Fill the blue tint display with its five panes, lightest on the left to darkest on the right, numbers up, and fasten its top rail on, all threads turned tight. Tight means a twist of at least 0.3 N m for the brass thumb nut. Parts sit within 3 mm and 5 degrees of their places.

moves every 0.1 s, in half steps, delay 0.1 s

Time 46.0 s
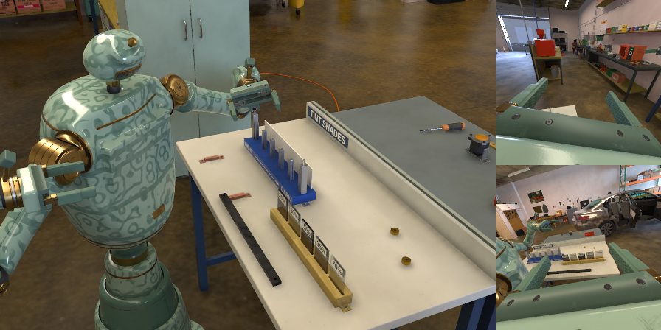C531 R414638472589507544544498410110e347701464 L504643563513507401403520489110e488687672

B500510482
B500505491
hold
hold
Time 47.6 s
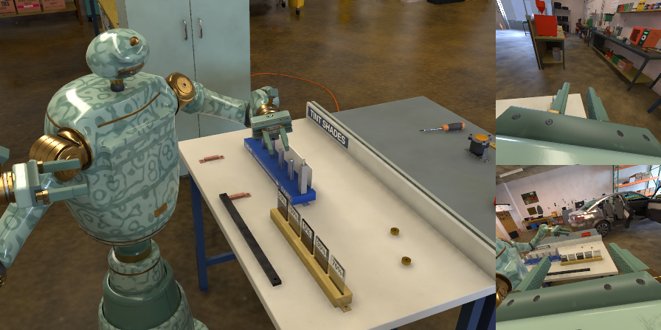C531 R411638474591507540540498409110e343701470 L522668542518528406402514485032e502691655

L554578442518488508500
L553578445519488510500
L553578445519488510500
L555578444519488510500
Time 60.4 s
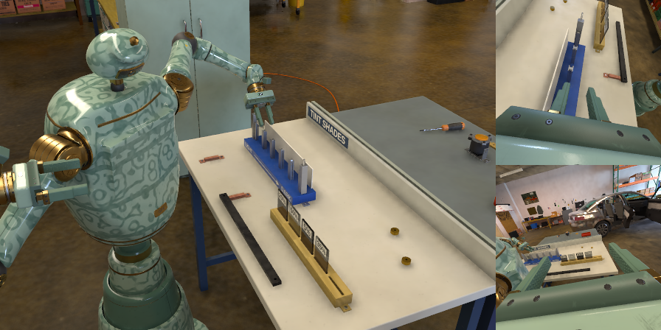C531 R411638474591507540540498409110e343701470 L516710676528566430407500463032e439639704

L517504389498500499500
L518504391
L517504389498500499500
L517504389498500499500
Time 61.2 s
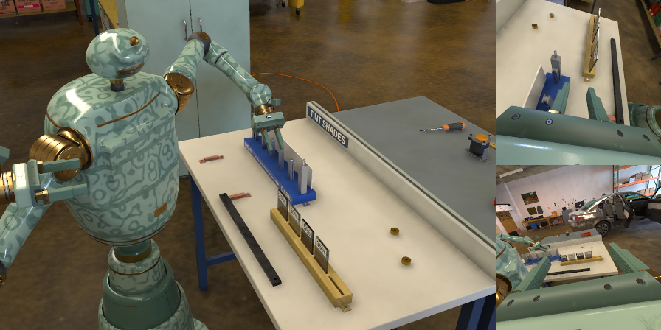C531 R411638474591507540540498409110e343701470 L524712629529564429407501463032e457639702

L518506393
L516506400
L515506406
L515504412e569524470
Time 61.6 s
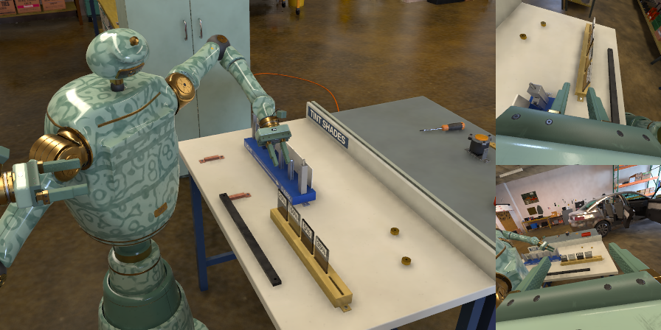C531 R411638474591507540540498409110e343701470 L527713608528564428407501464032e474640695

L512504417498500499500e554548477
L515502425496498499500
L518506418
L522510407500498498500
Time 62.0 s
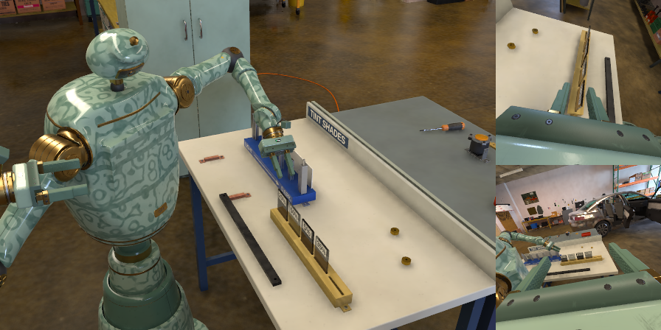C531 R411638474591507540540498409110e343701470 L530714589527562427406499465032e484658691

L523520402500496498500
L519530405
L513546425
L509560451501500498500
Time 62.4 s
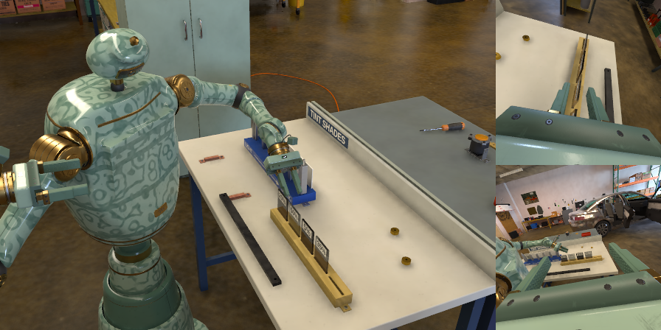C531 R411638474591507540540498409110e343701470 L534721570529562427407499463032e490686677

L505556476
L502542489
L501522498
L500508500
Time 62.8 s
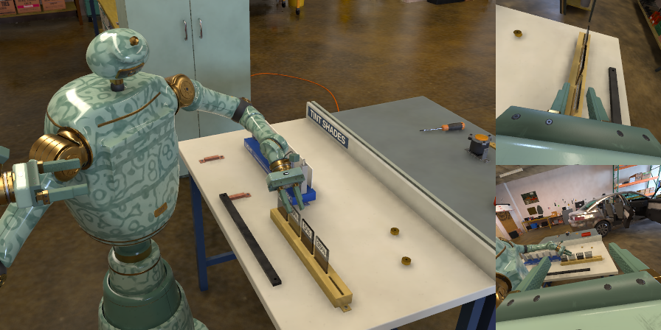C531 R411638474591507540540498409110e343701470 L535730566529562427407501463032e490692673

L500502500
hold
hold
L498500500
L496502499500500500468
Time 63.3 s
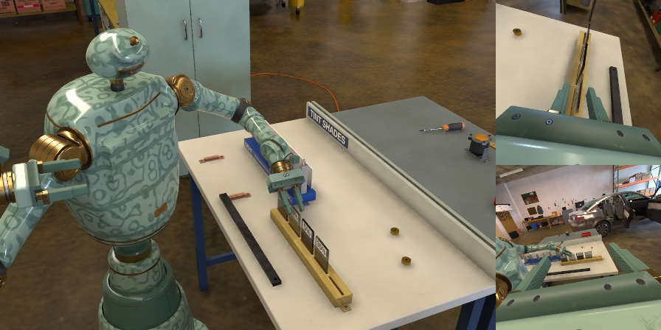C531 R411638474591507540540498409110e343701470 L535730566529562427407501463032e490692672

hold
hold
L500500500
hold
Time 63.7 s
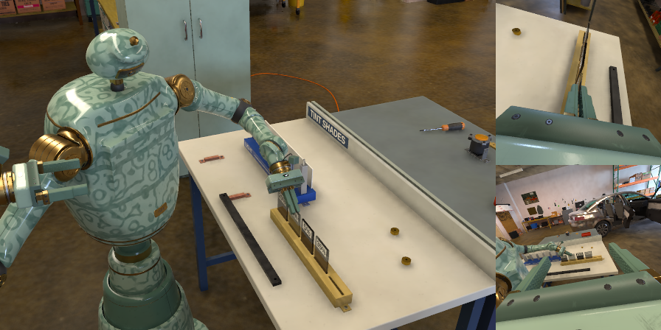C531 R411638474591507540540498409110e343701470 L534730566529562427407501463004e490693672

hold
L500488500
L500472502
L503446503
L506426507
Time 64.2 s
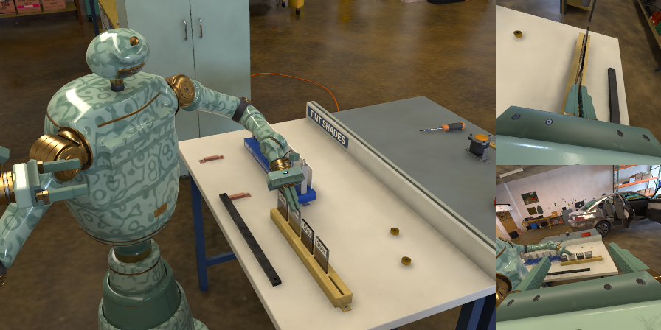C531 R411638474591507540540498409110e343701470 L534724566529562427407500464004e491690673

L524420525500500500500
L540426548
L539436573
L525450589
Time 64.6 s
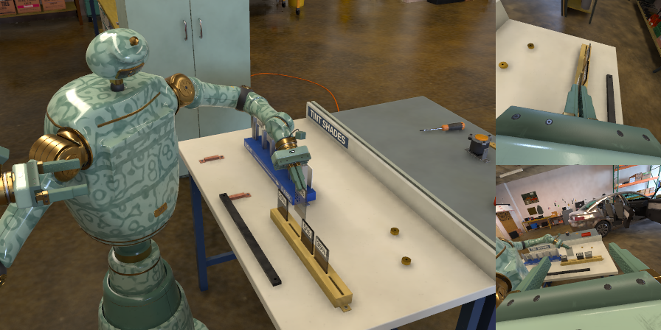C531 R411638474591507540540498409110e343701470 L540710573529562427407500463004e492682677

L502466598500502500500
L482476601
L472480599500502502500e446338543
L470482599e437370529
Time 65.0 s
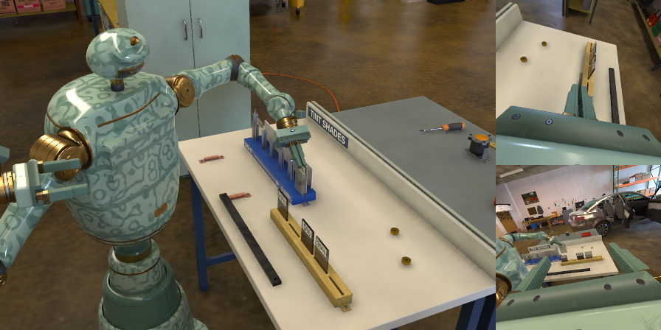C531 R411638474591507540540498409110e343701471 L539703597528562427407500464004e482649692

L473482605e423418530
L473484605e417456532
L471484603e415474530
L469486604
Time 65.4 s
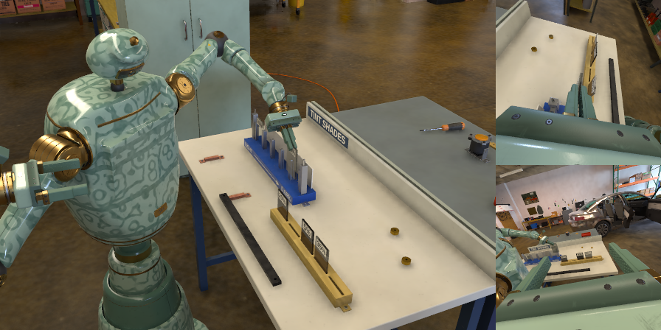C531 R411638474591507540541498409110e343701470 L533698620530562427407501463004e464636699

L470486599
L472486601
L471486603
L471486603
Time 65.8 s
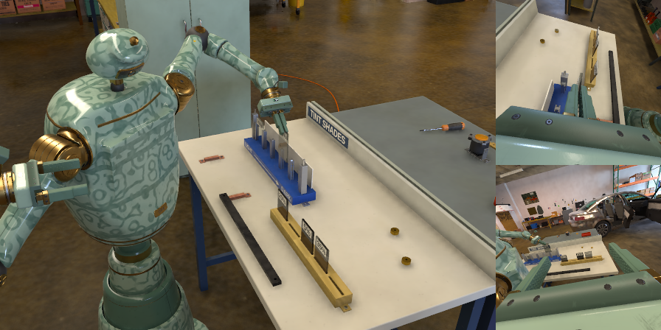C531 R411638474591507540541498409110e343701470 L527695642530562427407501463004e448633702

L471484603
L470486601
L470486601
L472486603
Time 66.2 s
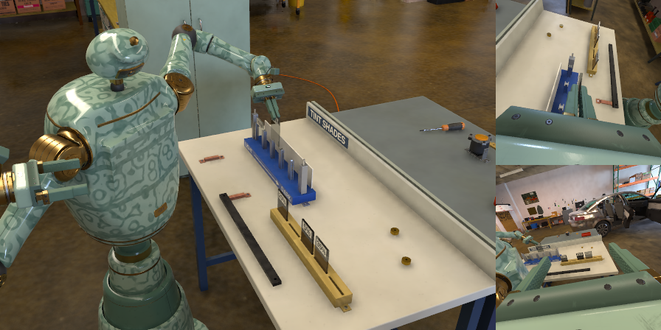C531 R411638474591507540540498409110e343701470 L521691664530562427407501463004e438632702

L472488603
L476494600500500502500
L487516585
L497536568
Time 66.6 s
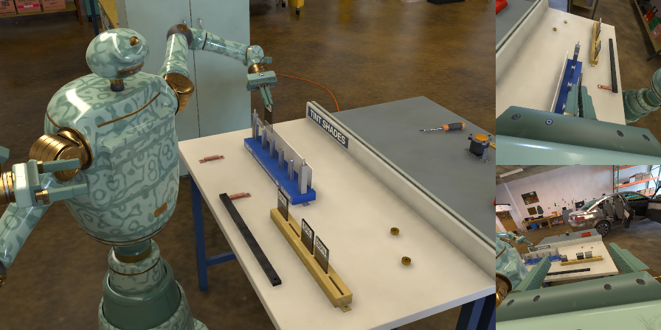C531 R411638474591507540541498409110e343701470 L516690685530562427407501462004e436633702

L505540540
L508532517
L505518503
hold
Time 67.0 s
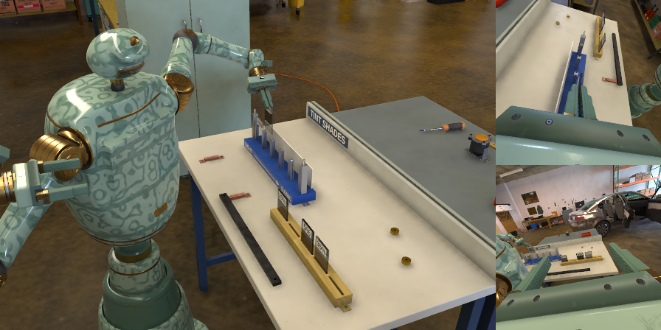C531 R411638474591507540540498409110e343701470 L517697690530562427407501463004e440636703

hold
L500500500498500500500
hold
hold
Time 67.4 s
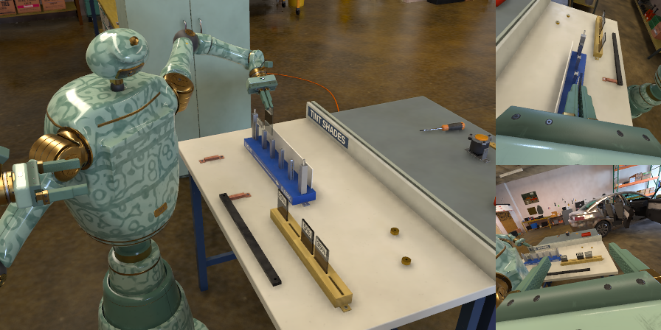C531 R411638474591507540540498409110e343701470 L518697690529562427407500463004e440637703

hold
L500502502
L499506504
L497508507500500498500
L497508507
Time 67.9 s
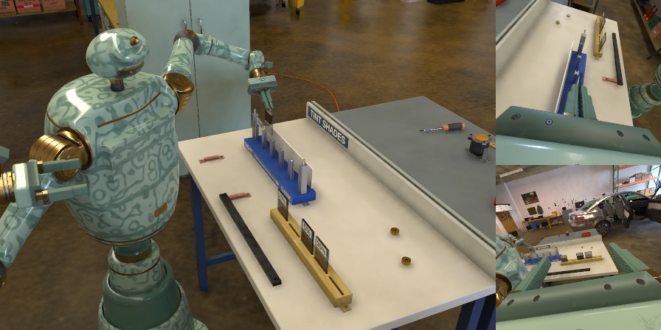C531 R411638474591507540540498409110e343701470 L517698691530561427407501463004e441637703

L497508505
L499510502
L499510502
L498510500
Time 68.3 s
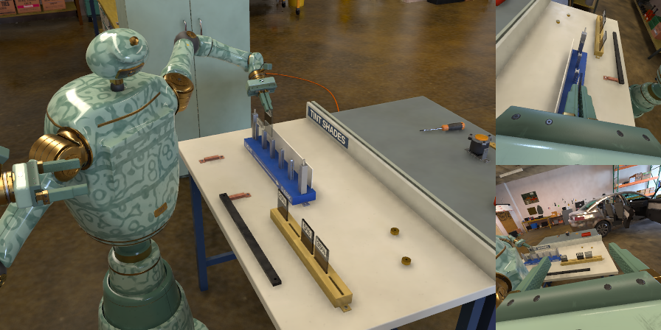C531 R411638474591507540540498409110e343701470 L517700692530561427407501463004e441638704

L500510500
L500510500
L500510500
L500510500
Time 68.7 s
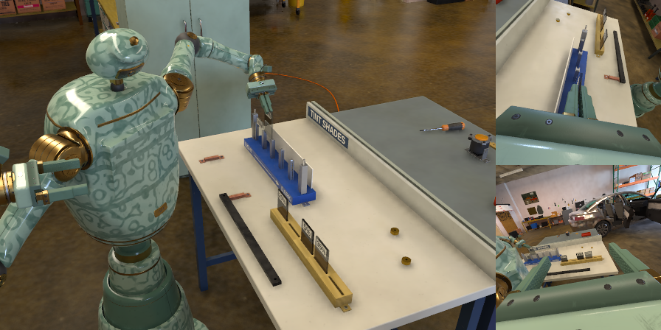C531 R411638474591507540540498409110e343701470 L517703692530561427407501463004e442639704

L500508500
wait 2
L498500500
hold
L500500500
L500508500
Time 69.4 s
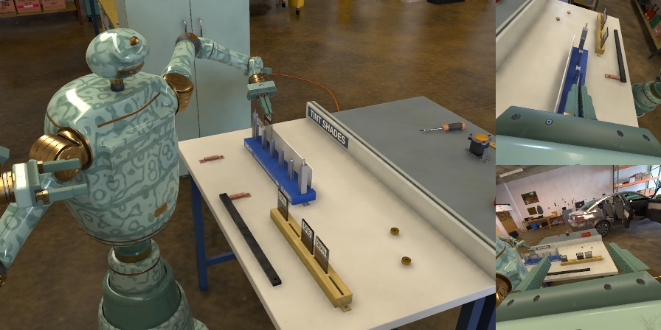C531 R411638474591507540540498409110e343701470 L517704692530561427407501463004e442640704

L500520500
L500536500
L500550500
L500558500
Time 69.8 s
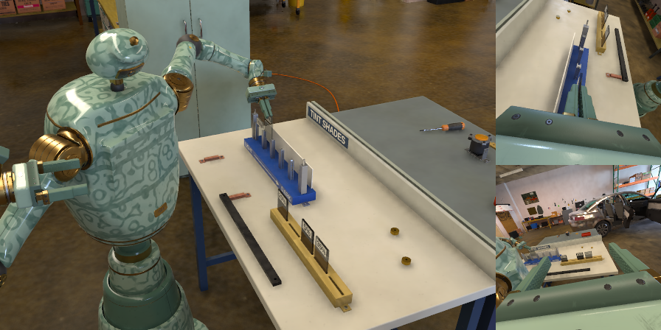C531 R411638474591507540540498409110e343701470 L517710692530561427407501463004e444643704

L500558500502500500500e513534503
L498544500
L500530500
L500516500
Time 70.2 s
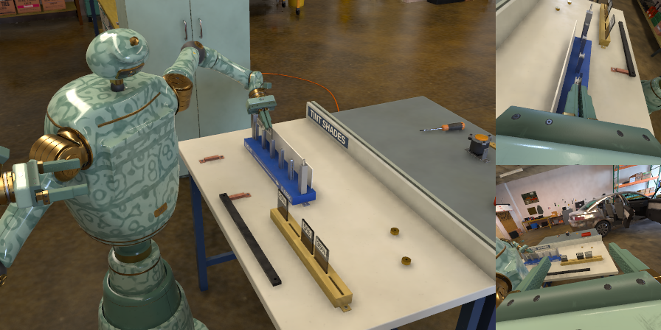C531 R411638474591507540540498409110e343701470 L517721692530561427407501463004e446649705

hold
hold
hold
L500498500500500498528
hold
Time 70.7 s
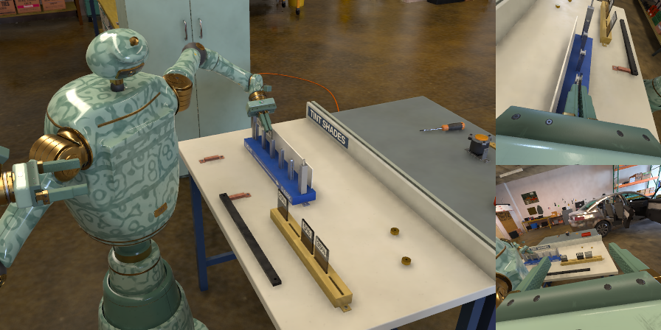C531 R411638474591507540540498409110e343701470 L517722692530562427407501463004e447649705

hold
hold
hold
hold
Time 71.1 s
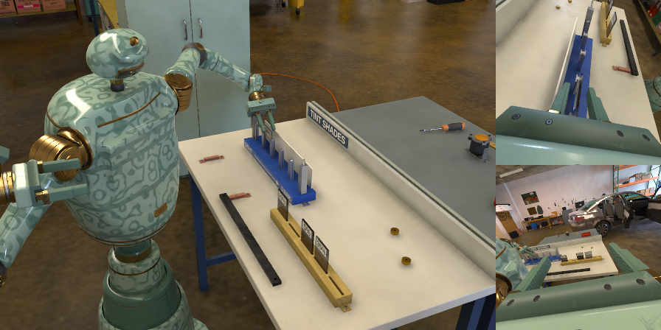C531 R411638474591507540540498409110e343701470 L517722692531561427407502463032e446649705

L498488500
L500472498
L500448492
L505432476
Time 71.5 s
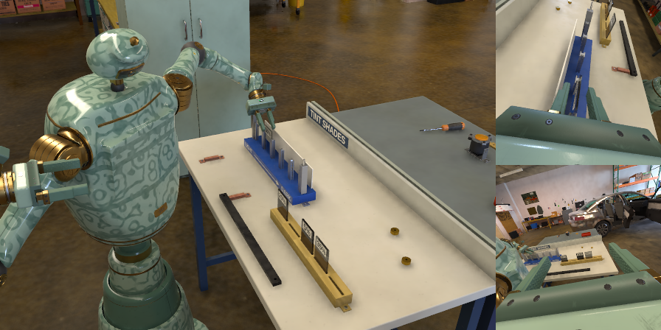C531 R411638474591507540540498409110e343701470 L517719692531561427407502463032e445648705

L511448442
L517476412
L521494395
L522500392
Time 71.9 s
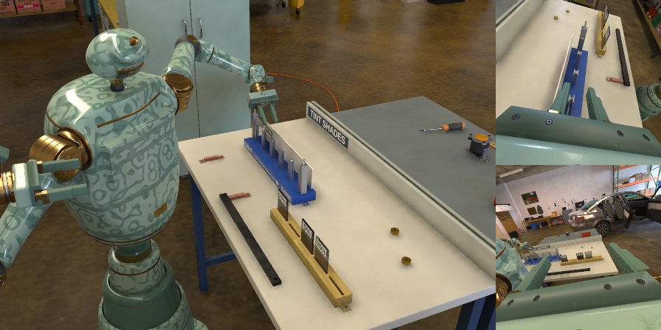C531 R411638474591507540540498409110e343701470 L520709678530562427407502463032e442641704

L520502393
L520502391
L520502393
L522504390498500500500
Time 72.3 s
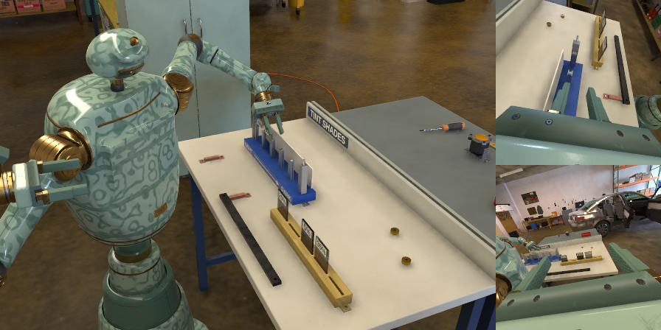C531 R411638474591507540540498409110e343701470 L525710655530561427407502463032e447641704

L522504390
L520504393
L520502393
L522502392
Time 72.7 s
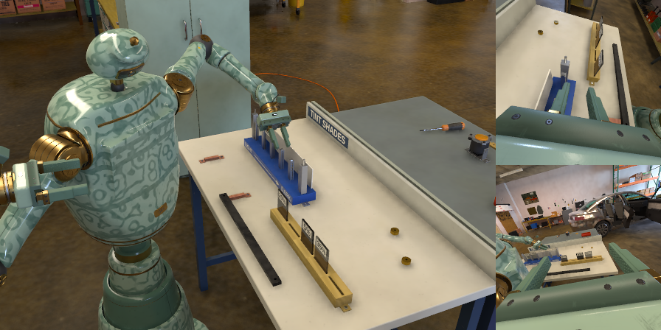C531 R411638474591507540540498409110e343701470 L529711632530561427407501463032e460642701

L522504392
L521506395
L521504395
L521504397498500499500
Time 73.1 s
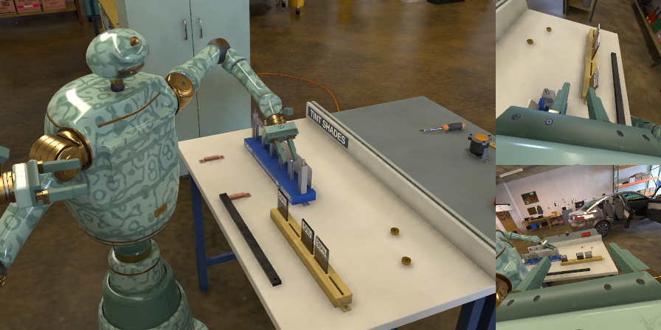C531 R411638474591507540540498409110e343701470 L534711609529561427407501463032e476646695

L523504394
L525502396
L527500395500496498500
L529500393
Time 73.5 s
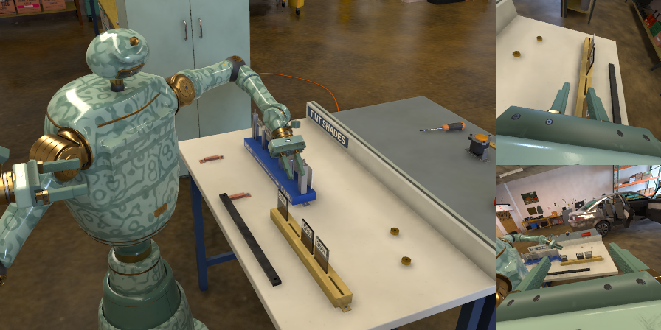C531 R411638474591507540540498409110e343701470 L538712586529560426407500464032e488667686

L527502393
L524504392
L523504394
L523506394
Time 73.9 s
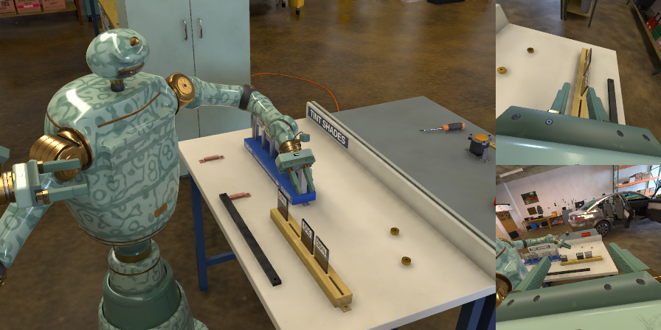C531 R411638474591507540540498409110e343701470 L543713562529560426407500464032e499685667

L522508392
L520514393500500500500
L518524399
L515536406
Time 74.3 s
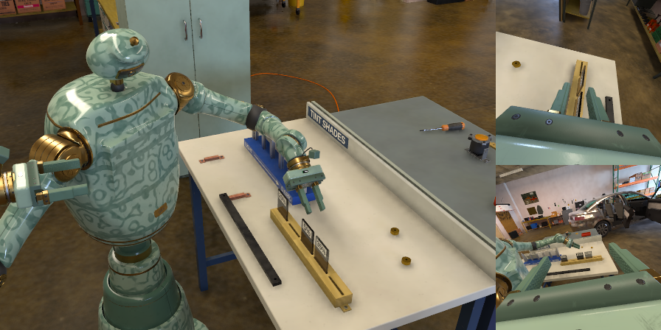C531 R411638474591507540540498409110e343701470 L547714542529560425407500464032e504690650

L512552429
L508562455
L505556478
L504538491
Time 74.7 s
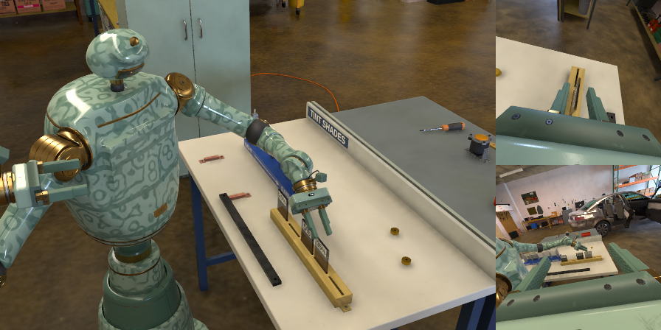C531 R411638474591507540540498409110e343701470 L550726526529560425407500464032e504697632

L501520498
L500510500
L500502500
hold
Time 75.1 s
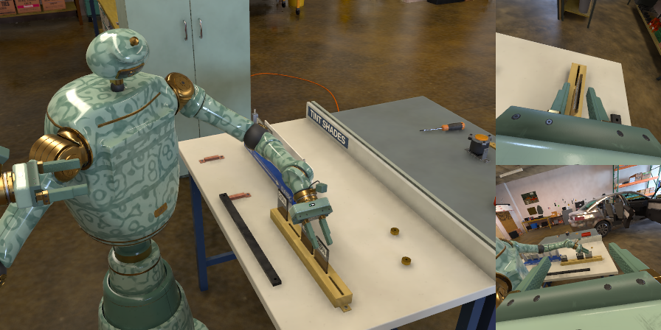C531 R411638474591507540540498409110e343701470 L551730525529560426407500463032e504698631

hold
L500502500
L498504500500500500468
L498504500
hold
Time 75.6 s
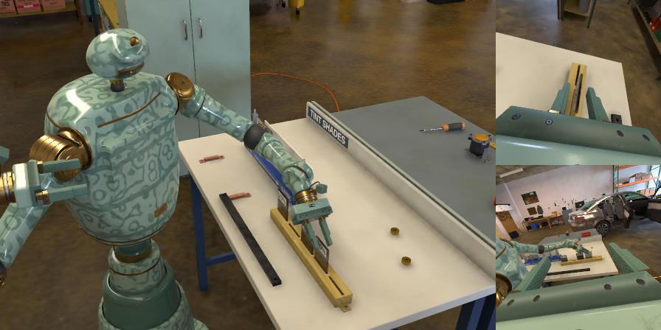C531 R411638474591507540540498409110e343701470 L550730525529560426407500463005e503698631

hold
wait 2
L500488500
L500472500
L502444501
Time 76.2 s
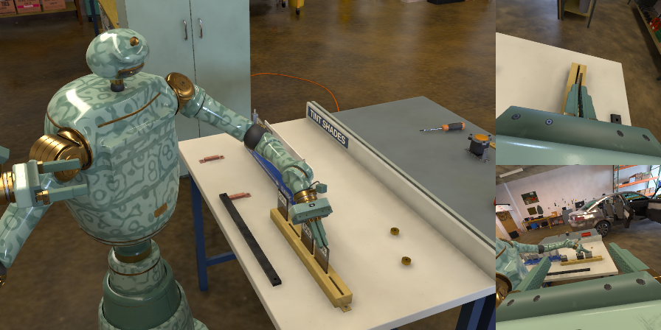C531 R411638474591507540540498409110e343701470 L551728525529560426407500463004e504697631

L506424509
L525418527
L540426548
L539436571
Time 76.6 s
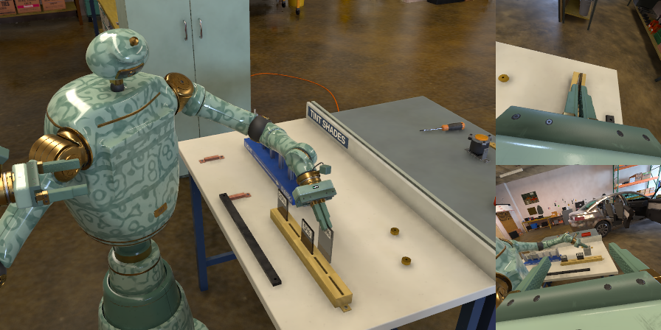C531 R411638474591507540540498409110e343701470 L554714529530560426407500463004e507692634

L525450589
L502464598
L483476603
L472484603500500500500
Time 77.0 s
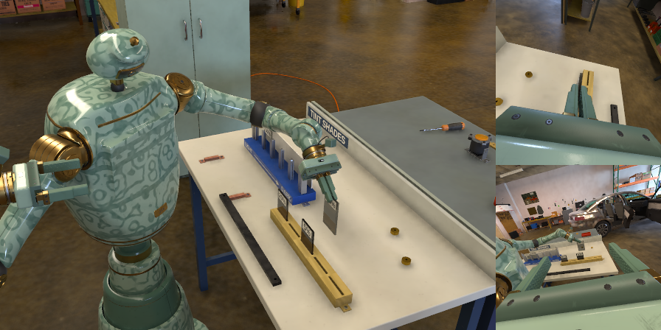C531 R411638474591507540541498409110e343701470 L557703551530560426407500463004e506684654

L471486603
L468488602
L468490602
L467490604
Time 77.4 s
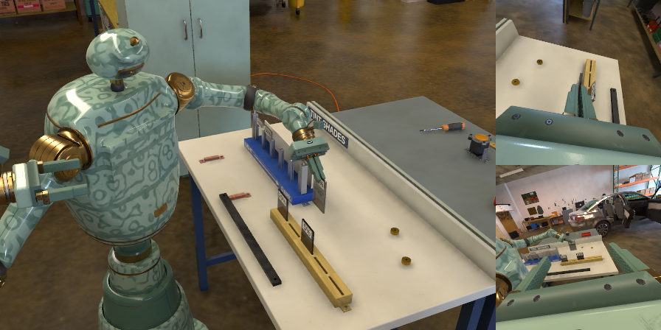C531 R411638474591507540541498409110e343701470 L550700573530560426407501463004e497676675

L467488604
L466488602
L466488600502502501500
L468488600e434378542
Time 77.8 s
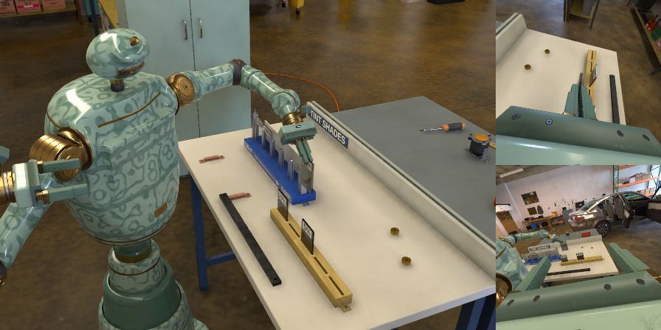C531 R411638474591507540541498409110e343701470 L544698592530560426407501463004e487661688

L469488604e426400534
L471486605
L471488605
L469488606
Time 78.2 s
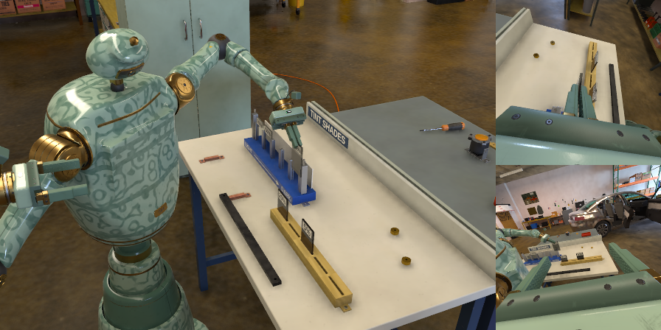C531 R411638474591507540540498409110e343701470 L537695617531560426407501463004e467637698

L471488603
L471488603
L471488603
L469488606
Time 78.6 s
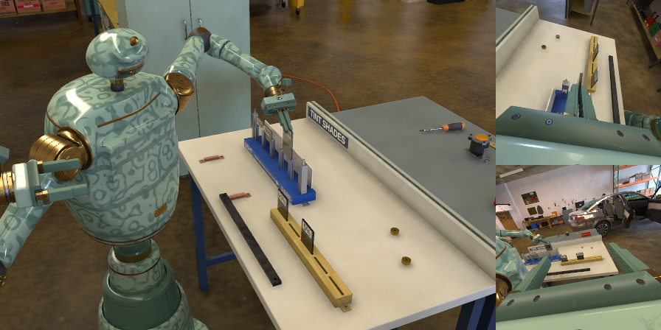C531 R411638474591507540541498409110e343701470 L531692639531560426407501462004e450634702

L471488605
L472490603
L474498602
L484518590
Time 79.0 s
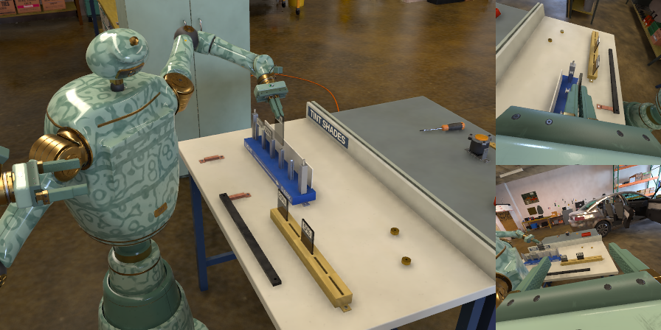C531 R411638474591507540541498409110e343701470 L525689658531560426407501462004e442633702

L496536573
L506538542
L508530519
L505516505
